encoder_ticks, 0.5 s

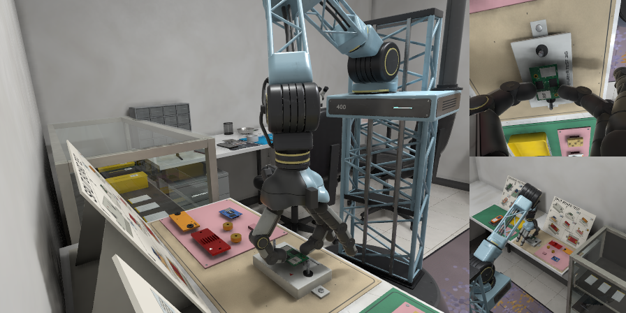R joints 7 59 31 90 -40 42 -117, 776 179 37, 1 1 -100, -93 36 -1, 30, tips 0 -29 158, 30 108 169, 0 25 160, -30 108 169. Torso joints 566. Camera 1173 480 357, -64 -73 -24, -74 67 -6
2126,2717,2402,3073,1589,2526,721,30,0,-29,158,30,108,169,0,25,160,-30,108,169,566

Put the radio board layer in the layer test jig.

2126,2721,2400,3071,1588,2529,720,16,0,-26,157,30,109,169,0,22,159,-30,109,169,566
